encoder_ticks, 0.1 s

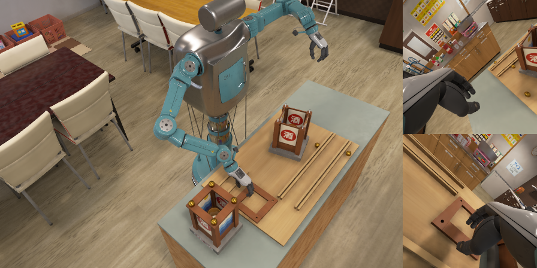R joints 50 65 -78 98 30 -39 62, 489 -368 861, 3 0 -100, 100 -4 3, 46, tips 15 16 125, 21 77 126, 4 77 126. L joints 99 89 -80 131 75 -74 44, 400 361 1154, 0 0 -100, -100 0 0, 19, tips 15 -30 124, 21 -64 125, 4 -64 125. Torso joints 381. Base. Camera 971 -1005 2101, -52 45 -73, 73 68 -10
2620,2787,1165,3159,2385,1600,2756,46,15,16,125,21,77,126,4,77,126,3178,3063,1142,3541,2905,1202,2549,19,15,-30,124,21,-64,125,4,-64,125,381,0,0,2048

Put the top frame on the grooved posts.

2614,2781,1165,3149,2379,1607,2759,46,16,16,125,21,77,126,4,78,126,3178,3062,1142,3541,2905,1201,2547,19,15,-30,124,21,-64,125,4,-64,125,381,0,0,2048
